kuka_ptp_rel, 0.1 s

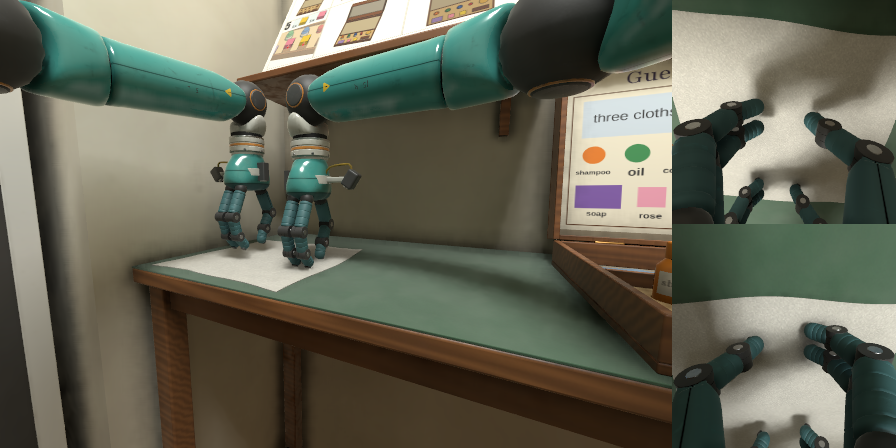R joints 122 23 -74 51 -89 92 80, 613 39 17, -1 0 -100, -90 44 1, 38, tips 0 -28 146, 12 27 146, -12 27 147. L joints 117 42 -71 50 -91 94 7, 675 155 32, -1 -1 -100, 89 -45 0, 38, tips 0 28 145, 12 -27 146, -12 -27 147. Torso joints 333. Base. Head 0 7. Camera 181 0 116, 99 0 -12, 0 -100 0

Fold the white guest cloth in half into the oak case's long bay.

R: PTP_REL {A1 -0.08, A2 0.67, A3 0.06, A4 1.09, A5 0.06, A6 0.08, A7 0.43}
R: GRIP(37.8)
L: PTP_REL {A1 0.01, A2 0.01, A3 0.00, A4 0.07, A5 -0.01, A6 0.01, A7 0.07}
